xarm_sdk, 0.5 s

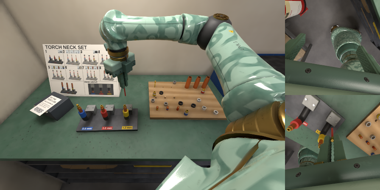R 498 -239 208, -1 -2 -100, 20 -98 1, 7. L 383 290 298, 0 0 -100, 0 -100 0, 110. Base. Head -40 44. Camera 155 -53 514, 55 -46 -69, -64 -77 0
right.set_servo_cartesian([498.2, -238.7, 208.5, 179.2, 0.7, 11.3])
right.set_gripper_position(56)
left.set_servo_cartesian([383.0, 290.3, 298.5, 180.0, 0.0, 0.1])
left.set_gripper_position(850)
base.move(0.0, 0.0, 0.0)
head.move(-40.0, 43.9)

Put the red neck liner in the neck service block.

right.set_servo_cartesian([503.1, -134.6, 231.6, 179.5, 0.3, 14.6])
right.set_gripper_position(1)
left.set_servo_cartesian([382.9, 290.1, 298.6, 179.9, 0.0, 0.1])
base.move(0.0, 0.1, 0.0)
